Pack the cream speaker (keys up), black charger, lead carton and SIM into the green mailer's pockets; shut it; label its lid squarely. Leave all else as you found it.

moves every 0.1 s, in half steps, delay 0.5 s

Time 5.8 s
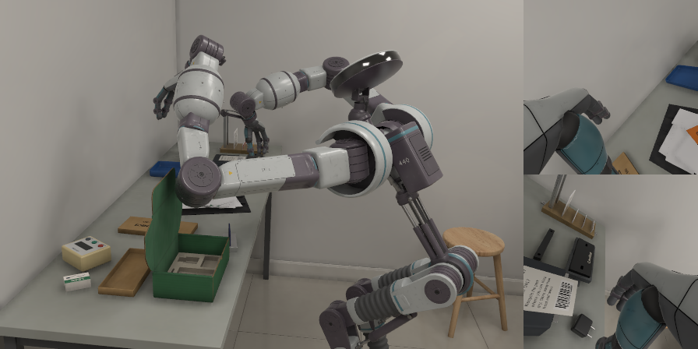C518 R497661810511599491549502587058t522518653i530597654m506597654e580575829 L431595691500600500590500455119t522514652i530370654m506370654e456621598

R500520500
R500508500
hold
hold
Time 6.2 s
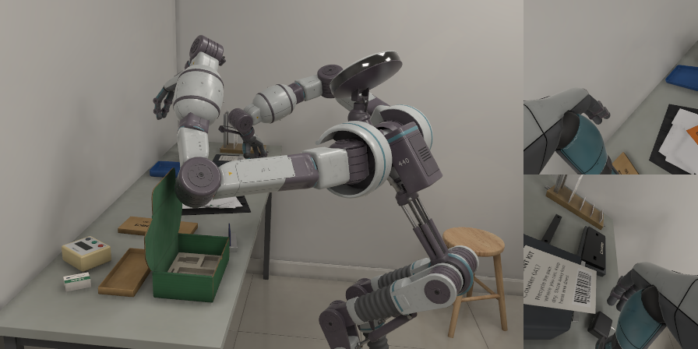C518 R496678813511599491550503587058t522518653i530597654m506597654e576584830 L431595692500600500589500455119t522514652i530370654m506370654e456621598

hold
R502504501
R502506501
R501508503
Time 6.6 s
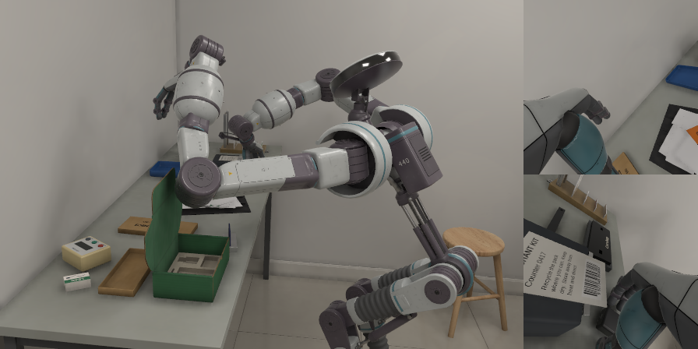C518 R496684813511599491550503587058t522518653i530597654m506597654e575587830 L431595691500600500589500455119t522514652i530370654m506370654e456621598

R499508502
R500500500
hold
hold
hold
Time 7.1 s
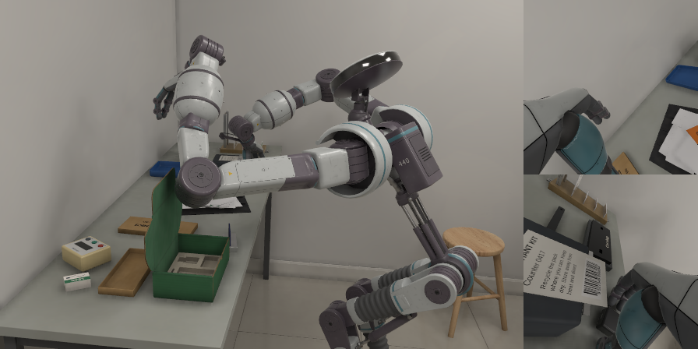C518 R496685813511599491550503587058t522518653i530597654m506597654e575587830 L431595691500600500589500455119t522514652i530370654m506370654e456621598

hold
hold
R500496500
R500492500t500502500i500499500m500499500
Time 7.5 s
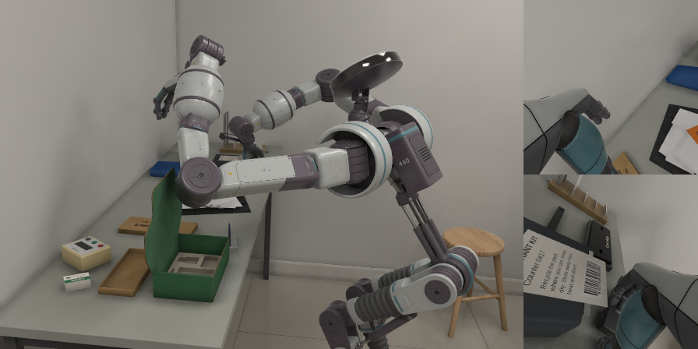C518 R496685813511599491550502587058t522518653i530597654m506597654e575587831 L431595691500600500590500455119t522514652i530370654m506370654e456621598

R500492500t500505500i500495500m500495500
Rt500509500i500492500m500492500
Rt500511500i500490500m500490500
Rt500511500i500489500m500489500
Rt500510500i500490500m500490500
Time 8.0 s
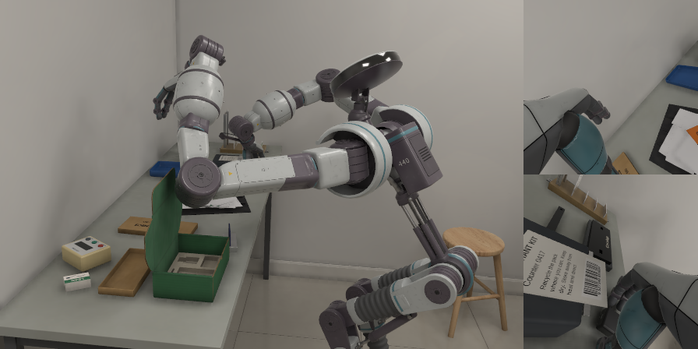C518 R496684813511599491550503587058t522519653i530597654m506597654e576587831 L431595691500600500589500455119t522514652i530370654m506370654e456621598

Rt500501500i500499500m500501500
Rt500506498i500498499m500501499
Rt501511497i500495498m500499498
Rt501510497
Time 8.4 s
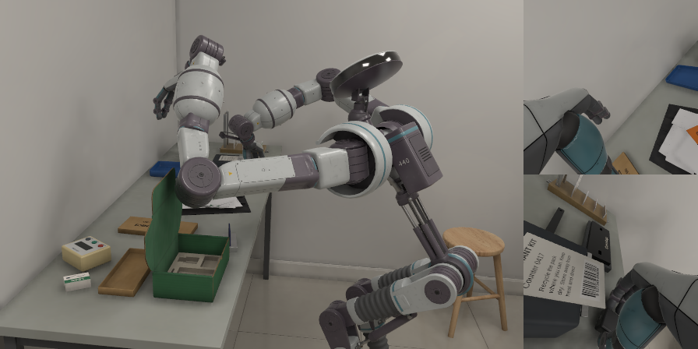C518 R496684813511599491550503587038t522529653i530587654m506588654e576587831 L431595691500600500589500455119t522514652i530370654m506370654e456621598

Rt501511498i500491498m500494499
hold
Rm500495499
hold
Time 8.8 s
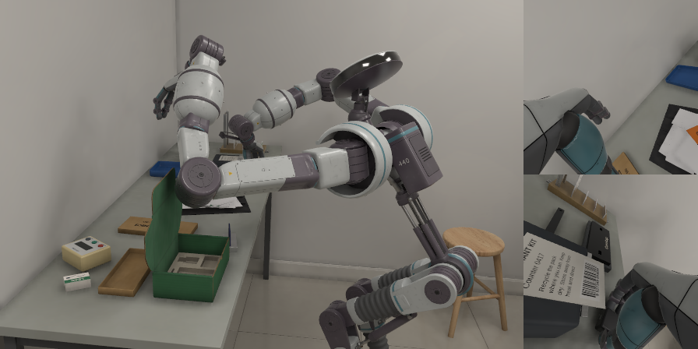C518 R496684813511599491550503587035t521531653i530585655m506586654e576587831 L431595691500600500589500455119t522514652i530370654m506370654e456621598

hold
R500474500
R500446500
R501418498500498500500
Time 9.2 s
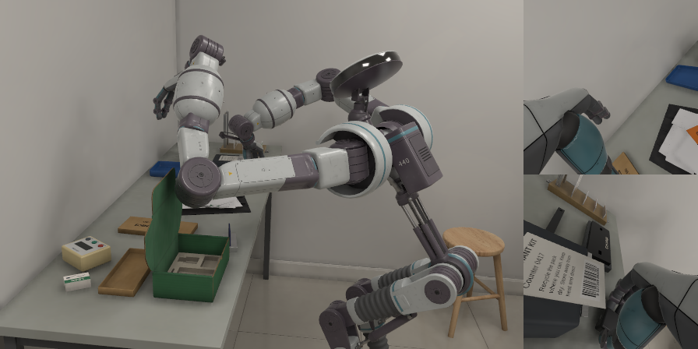C518 R496684813511599491550503587033t521531653i530584654m506585654e576587831 L431595691500600500589500455119t522514652i530370654m506370654e456621598

R503406495500494500500e522452495
R509408485500478500500e533444495
R518424475498462499500e540450499
R523444469498452499500
R524460467498446499500
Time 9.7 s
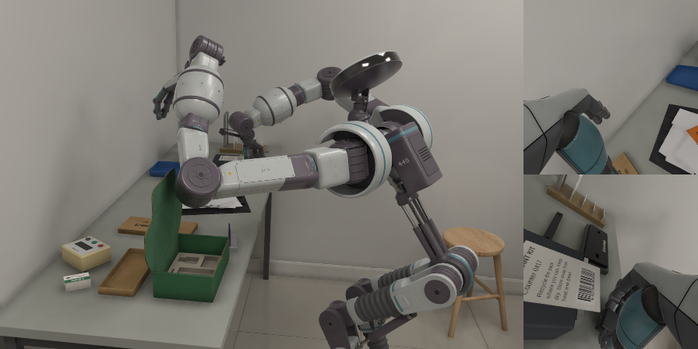C518 R496678813511599491550503587033t521530653i530584654m506585654e577584830 L431595692500600500589500455119t522514652i530370654m506370654e456621598

R525470465500444500500
R525472465497444501500
R528470464497446501500e557482511
R528470464498446499500e557484511
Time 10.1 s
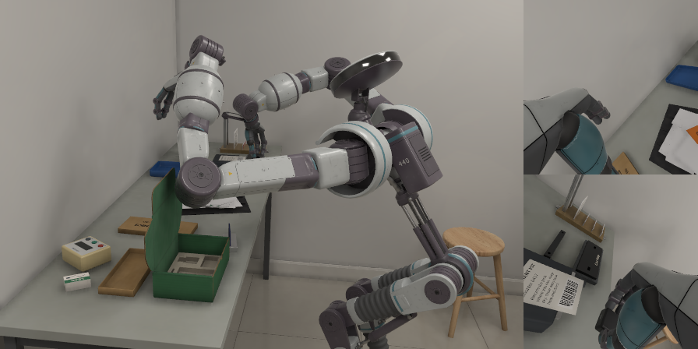C518 R498660810512599492535503594033t521531653i530584654m506585654e584573830 L431595691500600500590500455119t522514652i530370654m506370654e456621598

R526470463498444499500e557510520
R525472465498444499500e559532530
R526472468498444499500e558544531
R529470467498446499500e559542530
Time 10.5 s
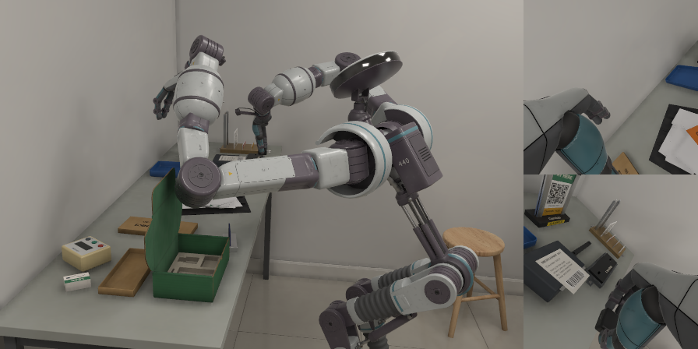C518 R504652803514599497494504600033t521530653i530584654m506585654e595569832 L431595691500600500589500455119t522514652i530370654m506370654e456621598

R529472465496446498500e552550526
R528470464496444498500e553548524
R527472466496444498500
R527472466498446499500
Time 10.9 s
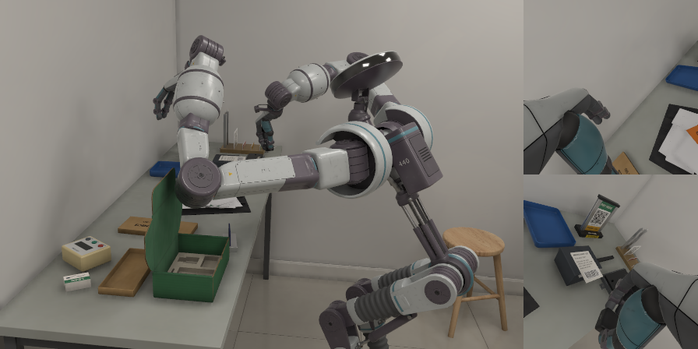C518 R509645795515599503454504589033t521530653i530584654m506585654e606570836 L431595691500600500589500455119t522514652i530370654m506370654e456621598

R525472465498446499500
R525472465496446498500
R521478474496456498500e540510503
R515486483496470498500e529502500
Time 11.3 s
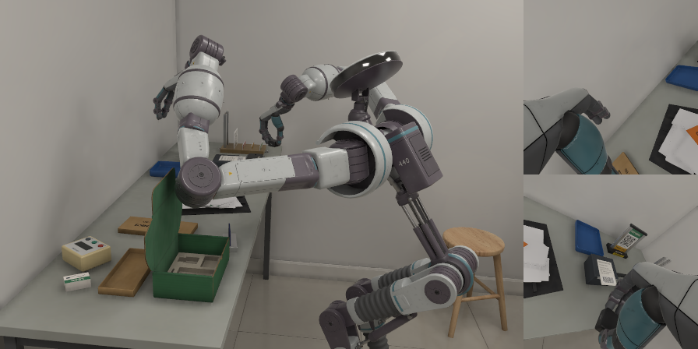C518 R515639787514599508422506562033t521530653i530584654m506585654e618580841 L431595691500600500589500455119t522514652i530370654m506370654e456621598

R507492490496486498500e513500500
hold
hold
hold
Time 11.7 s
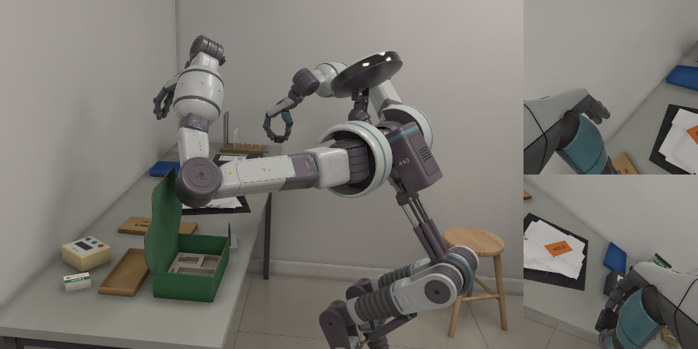C518 R521632780510599513403506525033t521531653i530584654m506585654e628583843 L431595691500600500589500455119t522514652i530370654m506370654e456621598

hold
B500499503
B501499510
B501498517
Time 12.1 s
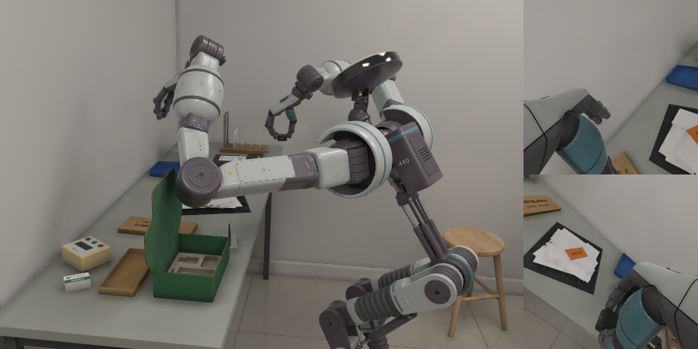C518 R523630778509599513401507511033t521531653i530584654m506585654e632583843 L431595691500600500589500455119t522514652i530370654m506370654e456621598

B501497524
B502496530
B503495537
B503493543
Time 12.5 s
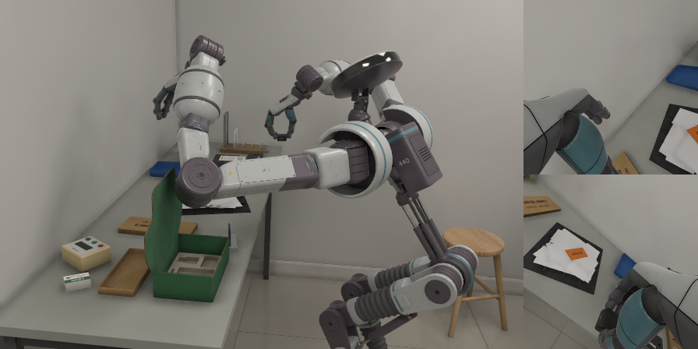C518 R522631777509599513401507511033t521530653i530584654m506585654e631583843 L431595691500600500590500456119t522514652i530370654m506370654e456621598

B503493549
B503492554
B504492559
B505491564
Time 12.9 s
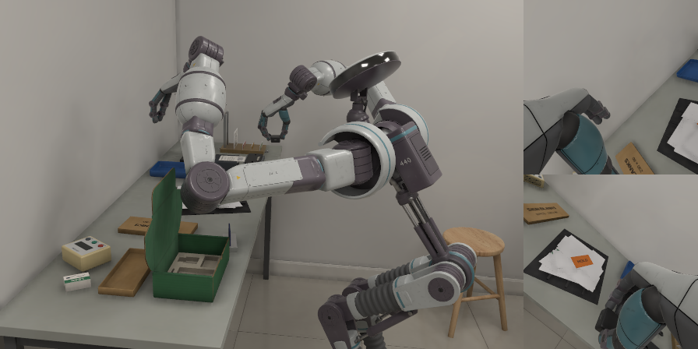C518 R514630771508599513400507503033t521530653i530584654m506585654e620583845 L430595677500600500593500463119t522514652i530370654m506370654e462621588

B505491569
B505490573
B505489576
B505489579
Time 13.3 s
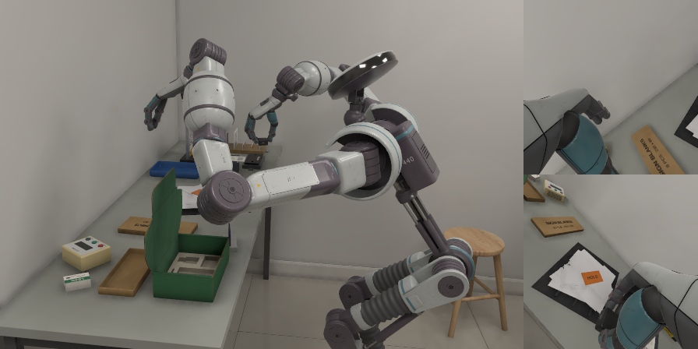C518 R501631758506599514401507488033t521531653i530584654m506585654e595583847 L432595652500600500597500478119t522514652i530370654m506370654e476621570

B506489581
B506489583
B506488584
B506488585
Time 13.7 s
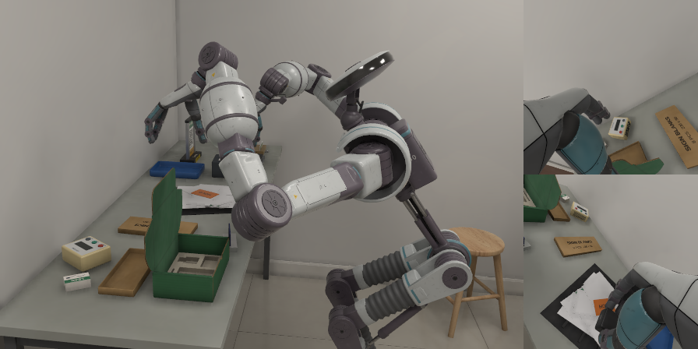C518 R486631736503599515406508468033t521531653i530584654m506585654e561583843 L440595618500600500600500499119t522514652i530370654m506370654e500621547

B506488585
R502500501499500502500 B506489585
R500500500 B506489584
B506489582
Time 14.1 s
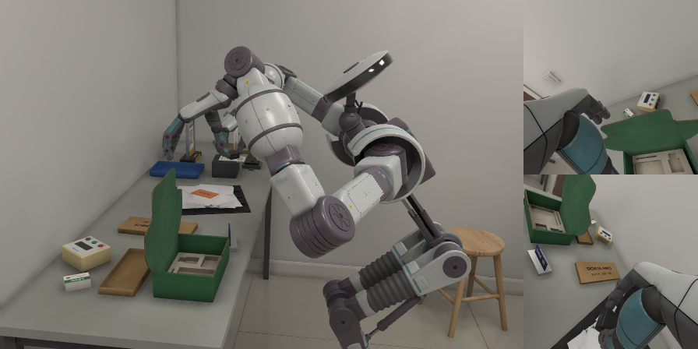C518 R474631707499599515416508446033t521531653i530584654m506585654e521583829 L459595581500600500597500523119t522514652i530370654m506370654e534621528

B505489580
B505489577
B505489573
B505490570
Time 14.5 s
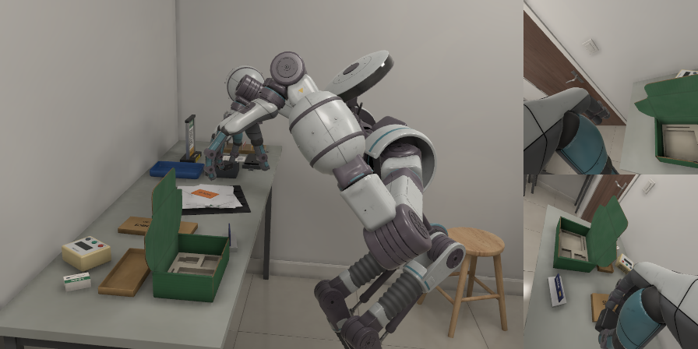C518 R471631675494599514433507426033t521531653i530584654m506585654e485583805 L488595550500600500588500547119t522514652i530370654m506370654e574621517

R500500500 B505491566
B504492561
B504492556
B503493551
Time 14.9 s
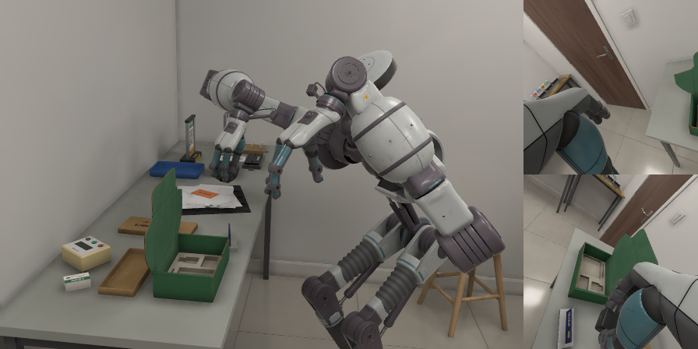C518 R475631645491599513452507412033t521531653i530584654m506585654e457583774 L521595528499600500575500567119t522514652i530370654m506370654e613621516

B503494545
B503495538
B502495532
B501496525
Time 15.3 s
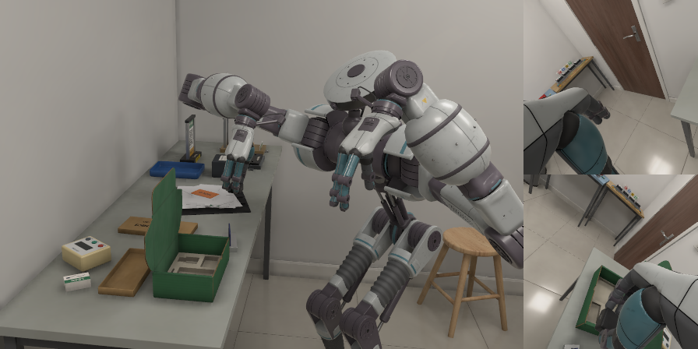C518 R483631622489599511470507405033t521531653i530584654m506585654e440583744 L551595516499600500560500580119t522514652i530370654m506370654e644621522

B501497519
B501499512
hold
hold
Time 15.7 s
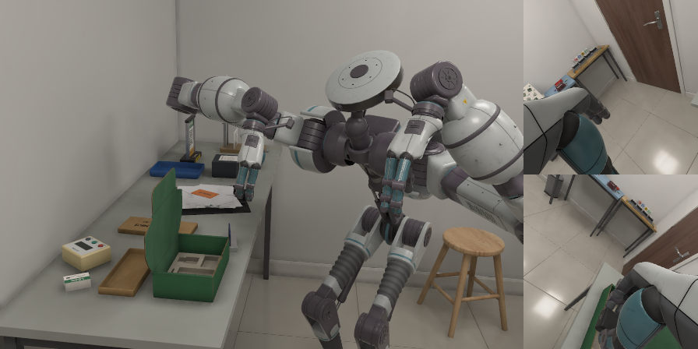C518 R491631607488599509483507402033t521531653i530584654m506585654e432583722 L572595511499600500549500587119t522514652i530370654m506370654e665621530

hold
hold
hold
hold
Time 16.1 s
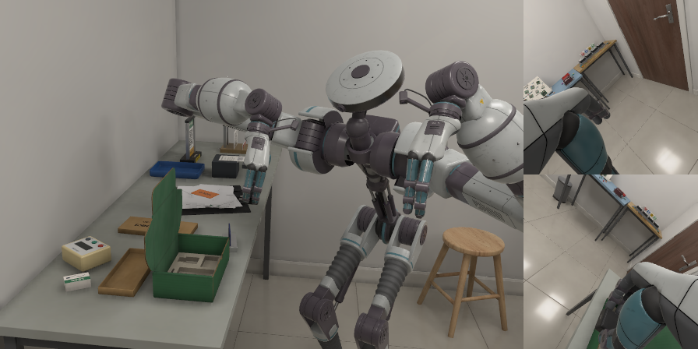C518 R495631602487599508488507401033t521531653i530584654m506585654e430583712 L581595510500600500545500589119t522514652i530370654m506370654e674621535

R478516499
R453534500
R430550503
R417558503
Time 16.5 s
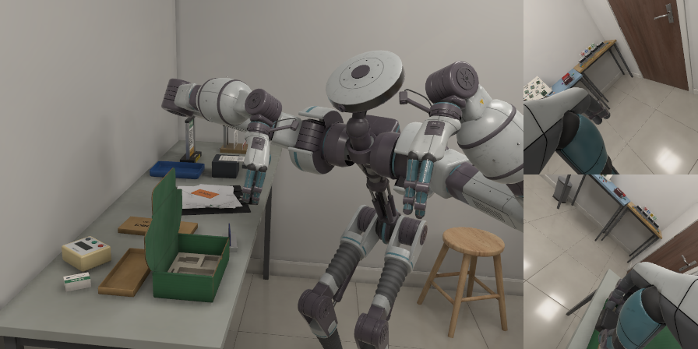C518 R495631602487599508488507401033t521531653i530584654m506585654e430583712 L581595510500600500545500589119t522514652i530370654m506370654e674621535

R411562501e496544556
R412562499
R414560500
R418560501
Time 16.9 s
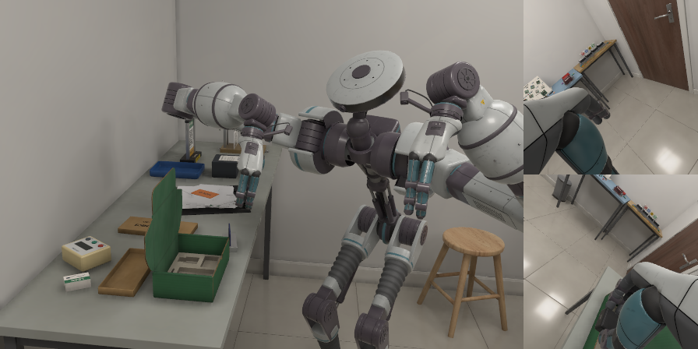C518 R489635602487599508488507401033t521531653i530584654m506585654e429587715 L581595510500600500545500589119t522514652i530370654m506370654e674621535

R433548502
R453532500
R478516501t502512498
hold
